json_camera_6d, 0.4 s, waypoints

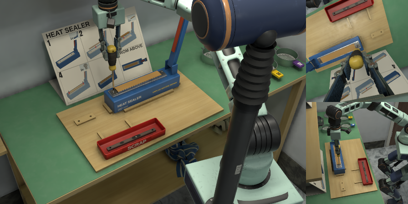R -150 -176 1370, -2 74 67, -90 28 -33, 31. Camera 1806, 2 -75 -66
{"arm": {"position": [-0.150, -0.176, 1.370], "rotation": [0.435, 0.606, -0.666, -0.900, 0.279, -0.334], "gripper": 0.031}}

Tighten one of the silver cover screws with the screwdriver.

{"arm": {"position": [-0.150, -0.181, 1.366], "rotation": [0.431, 0.605, -0.669, -0.902, 0.276, -0.331], "gripper": 0.000}}
